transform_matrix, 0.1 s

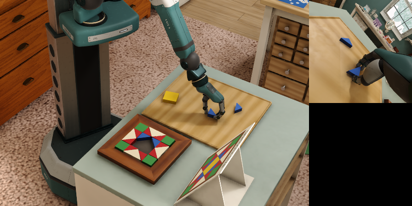R 633 246 26, 6 -6 -100, 88 47 2, 28, tips 15 25 125, 24 69 125, 6 68 125. Base. Camera 1789 -756 1352, -64 41 -65, 51 86 4
matrix: -0.466 0.883 0.055 0.633 0.881 0.469 -0.058 0.246 -0.077 0.022 -0.997 0.026; gripper: 0.028; thumb: 0.015 0.025 0.125; index: 0.024 0.069 0.125; middle: 0.006 0.068 0.125
base: 0.000 0.000 0.000

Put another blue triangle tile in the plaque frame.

matrix: -0.466 0.883 0.057 0.632 0.881 0.469 -0.058 0.246 -0.078 0.023 -0.997 0.026; gripper: 0.024; thumb: 0.015 0.029 0.124; index: 0.024 0.068 0.125; middle: 0.006 0.068 0.124
